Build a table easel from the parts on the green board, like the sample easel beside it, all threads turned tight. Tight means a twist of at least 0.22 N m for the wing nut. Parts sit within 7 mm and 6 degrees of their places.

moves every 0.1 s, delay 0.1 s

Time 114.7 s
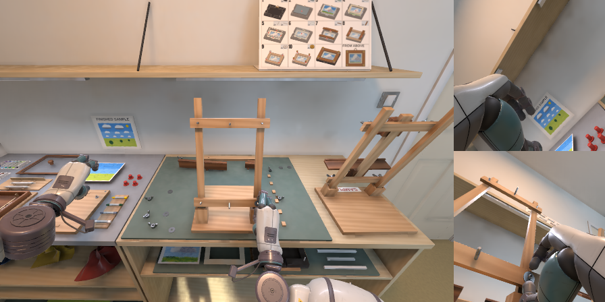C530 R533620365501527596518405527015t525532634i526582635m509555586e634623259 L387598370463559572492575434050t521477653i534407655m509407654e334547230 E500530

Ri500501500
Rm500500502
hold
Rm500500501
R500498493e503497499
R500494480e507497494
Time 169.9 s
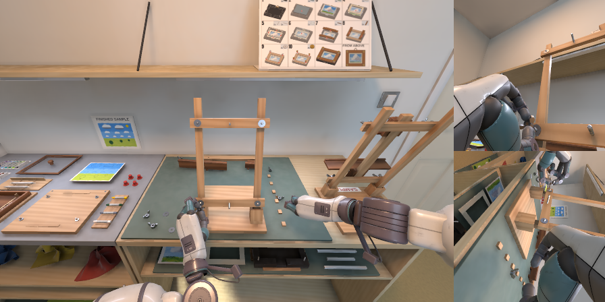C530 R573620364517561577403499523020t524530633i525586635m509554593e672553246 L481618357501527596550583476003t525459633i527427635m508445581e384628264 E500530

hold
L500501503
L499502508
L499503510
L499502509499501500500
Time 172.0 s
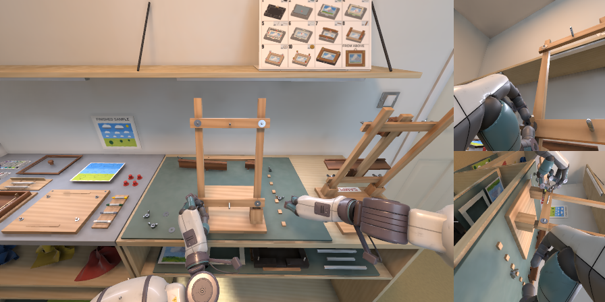C530 R573620364517561578403498522020t524530633i525586635m509554593e672553246 L481620362501527596550583476003t525459633i527427635m508445581e385627266 E500530

L500500501i500503499
L501500501501500500500
hold
hold
L500501501
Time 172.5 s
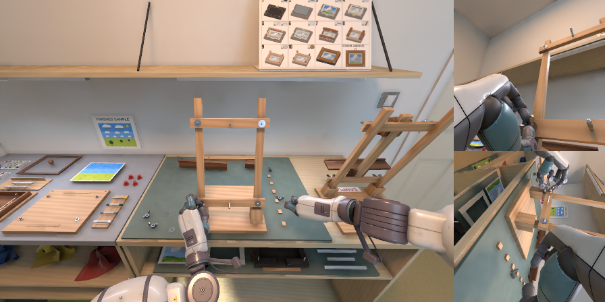C530 R573620364517561578403498523020t524530633i525586635m509554593e672553246 L481620362501526596550583477003t525459633i527427635m508445581e385627266 E500530

hold
L500501501
L500501502
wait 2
L500500501500504516500
L500499501500509533500e467467505
L499499502500511541500t500498500i500504499
L499499502500511539500e463458502
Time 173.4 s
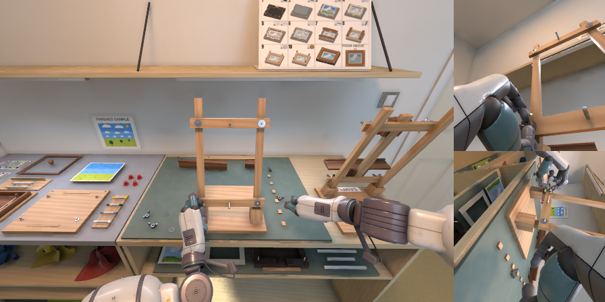C530 R573620364517561578403498522020t524530633i525586635m509554593e672553246 L481619362501527596529592474003t525458632i527427635m508445581e379621267 E500530

L499500501500508525500
hold
hold
hold
L500501500i501503499
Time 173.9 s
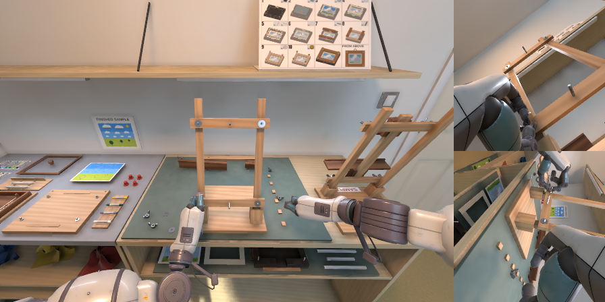C530 R573620364517561578403498522020t524530633i525586635m509554593e672553246 L481619363501527596491596474003t525459633i527427635m508445581e369610267 E500530

Lt500499500i500501500
Lt500501500i500499500
L500500498
L500497489t500502500
L499494479i500499500
L499492473t500503500i500497500m500500501e493498492
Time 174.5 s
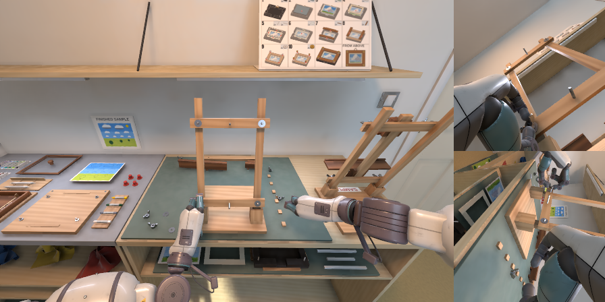C530 R573620364517561577403498522020t524530633i525586635m509554593e672553246 L481618359501527596491596473005t525460633i527426635m508445581e369610266 E500530

L499492474t500506500i499492500m500501506e493497493
L500495484m500501509
Lm500501509
Lm500500506
hold
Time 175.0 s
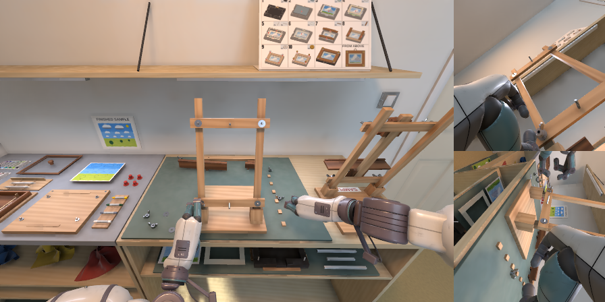C530 R573620364517561578403498523020t524530633i525586635m509554593e672553246 L481616351501527596491596474014t525466633i526418635m508446590e366610263 E500530

R500500501499500500500t500499500i500501500 Lt499500500m500499502
R498502507496501501500
R497504515492503502500
R496506522488505504500
R495507525485507505500
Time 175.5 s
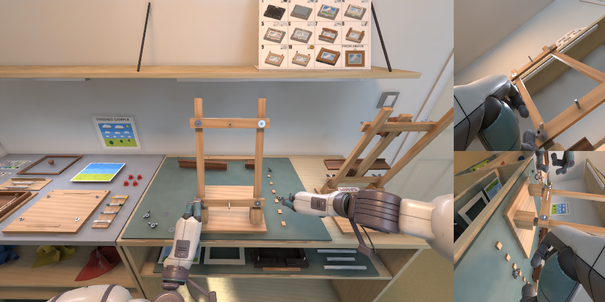C530 R572622369518569570404498527021t524529633i525587635m509554593e670552253 L481616351501527596491596474014t524466633i526418635m508445593e366610263 E500530

R495507526485508505500
R496506525485508506500
R496506523485509506500e485490531
R496505523486509506500e484491530
R496506523486509507500e484493528
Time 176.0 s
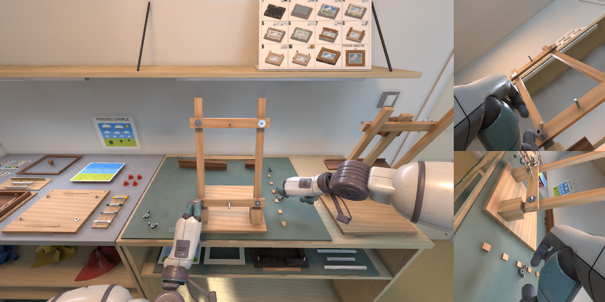C530 R570626380518586548409497540021t524529633i525587635m509554593e663548267 L481616351501527596491596474014t524466633i526418635m508445593e366610263 E500530

R496506523486509507500
R496507522487509507500
R496506522487510508500
R496507520487510508500
R495507520487509507500
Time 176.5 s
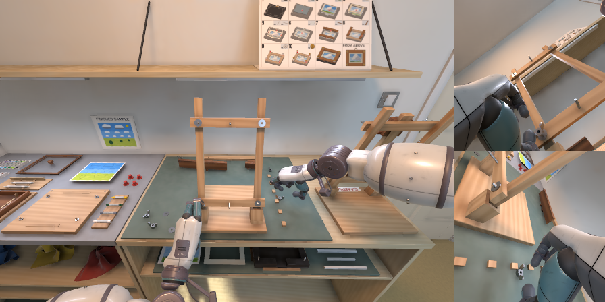C530 R567629391511597522418496556021t524529633i525587635m509554593e655546281 L481615351501527596491596474014t524466633i526418635m508445593e366610263 E500530

R495509517488508507500
R495510514490507507500
R498510509492505505500
R499509505495503503500
R500506501498502502500
